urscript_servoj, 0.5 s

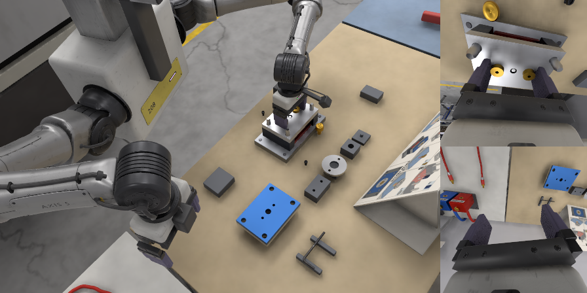R joints -5 125 20 109 127 -90 27, 387 -409 370, 0 0 -100, 0 100 0, 94. L joints 88 38 -95 122 86 -85 -114, 415 120 89, 0 -1 -100, -31 -95 1, 78. Torso joints 305. Base. Camera 650 -594 967, -35 49 -80, 90 40 -15
servoj([-0.0794, 2.1790, 0.3506, 1.9100, 2.2221, -1.5760, 0.4754]) # right
rq_move(0) # right
servoj([1.5323, 0.6653, -1.6520, 2.1347, 1.4939, -1.4920, -1.9883]) # left
rq_move(44) # left
set_torso([0.305])
set_base([0.000, 0.000, 0.0000])

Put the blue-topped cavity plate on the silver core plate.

servoj([-0.1098, 2.1749, 0.3705, 1.8915, 2.2527, -1.5620, 0.4540]) # right
rq_move(109) # right
servoj([1.5403, 0.6659, -1.6449, 2.1330, 1.5058, -1.4986, -1.9915]) # left
rq_move(4) # left
set_base([0.000, 0.000, -0.0004])
